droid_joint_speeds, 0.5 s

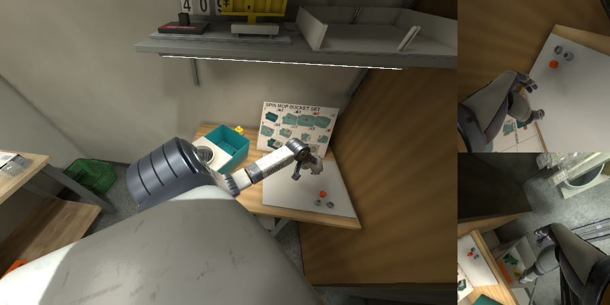R joints -33 22 41 132 -112 92 -89, 304 -328 214, 33 86 -40, 19 -47 -86, 96, tips 15 -12 123, 21 106 124, 4 106 125, -13 107 122, -28 104 102. L joints 19 15 -4 89 26 -65 -50, 626 268 126, 28 29 -92, -71 70 1, 50, tips 15 -14 125, 24 -79 125, 6 -79 126, -10 -40 66, -21 -39 60. Torso joints 863. Base. Head 62 49. Camera 87 68 752, 31 58 -76, 88 -47 0

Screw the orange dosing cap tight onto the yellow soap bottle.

[0.00, 0.00, 0.00, 0.00, 0.00, 0.00, 0.00, 0.00, 0.000, 0.000, 0.000, 0.000, 0.000, 0.000, 0.000, 0.000, 0.000, 0.000, 0.000, 0.000, 0.000, 0.000, 0.000, 0.30, -0.06, -0.69, -0.42, -0.40, 0.32, 0.87, 0.48, 0.000, 0.000, 0.000, 0.000, 0.000, 0.000, 0.000, 0.000, 0.000, 0.000, 0.000, 0.000, 0.000, 0.000, 0.000, 0.000, 0.000, 0.000, 0.000, 0.00, 0.00]
